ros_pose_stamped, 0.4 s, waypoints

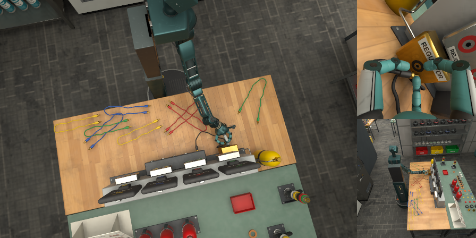R 286 -611 55, 21 -90 -39, -84 -37 39, 32, tips 0 -24 136, 22 13 136, -21 12 136. Base. Camera -59 -564 1482, 3 14 -99, 98 -21 0
pose: {position: {x: 0.2858, y: -0.6115, z: 0.0552}, orientation: {x: 0.750, y: -0.362, z: 0.350, w: 0.428}}
gripper: {position: 0.0324}
thumb: {thumb_x: 0.0000, thumb_y: -0.0242, thumb_z: 0.1365}
index: {index_x: 0.0217, index_y: 0.0125, index_z: 0.1362}
middle: {middle_x: -0.0210, middle_y: 0.0121, middle_z: 0.1359}
base: {forward: 0.0000, left: 0.0000, turn_left: 0.000}

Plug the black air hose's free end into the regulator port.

pose: {position: {x: 0.2855, y: -0.5807, z: 0.0489}, orientation: {x: 0.710, y: -0.402, z: 0.295, w: 0.497}}
gripper: {position: 0.0342}
thumb: {thumb_x: 0.0000, thumb_y: -0.0244, thumb_z: 0.1366}
index: {index_x: 0.0221, index_y: 0.0125, index_z: 0.1367}
middle: {middle_x: -0.0237, middle_y: 0.0138, middle_z: 0.1369}
base: {forward: 0.0001, left: 0.0000, turn_left: 0.000}
